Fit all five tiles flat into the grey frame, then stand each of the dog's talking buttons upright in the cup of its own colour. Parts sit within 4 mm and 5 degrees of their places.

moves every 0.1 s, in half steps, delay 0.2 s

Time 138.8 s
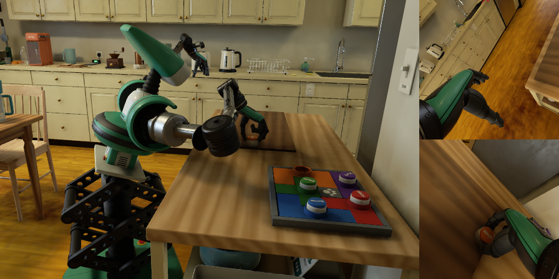C518 R544599545500600499600500503040t515519625i523575626m507573625r490540566l478539560e510571462 L488560717499600500434500425096t515512623i521394624m504394625r488393622l472396602e416573688

Rt501507498i500498498m499498498r500500499l501500499
Rt501516496i499497498m499496497r500500497l501500497
R499490499t502520496i499494498m500493497
R499474499i499492498r500500497l501500497
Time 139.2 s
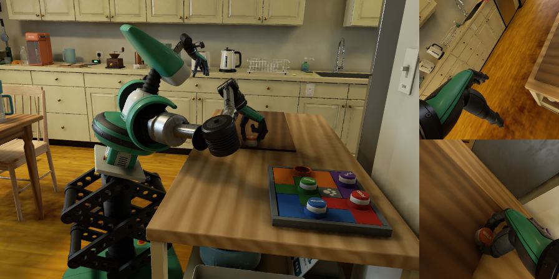C518 R544599545500600499600500503038t515518625i524571626m506571625r490540565l479539559e510571462 L488560717499600500434500425096t515512623i521394624m504394625r488393622l472396602e416573688

R500454500i499490498m500491497r500500497l501500498
R501442496t501517496l500500498
R512442470r500500497l500500498
R525454438e465494462
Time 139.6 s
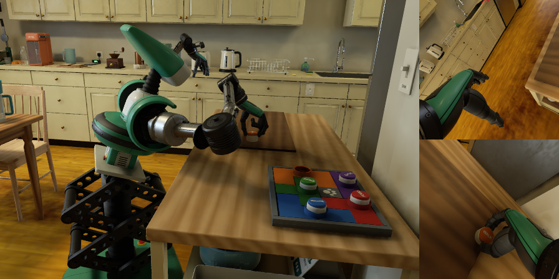C518 R544593545500600500600500503036t516520624i524572625m506571625r490540562l479540556e511569462 L488560717499600500434500425096t515512623i521394624m504394625r488393622l472396602e416573688

R534472414t501518496r500501497l500501498
R536488405
R537498401
R539500402r500501498l500501498
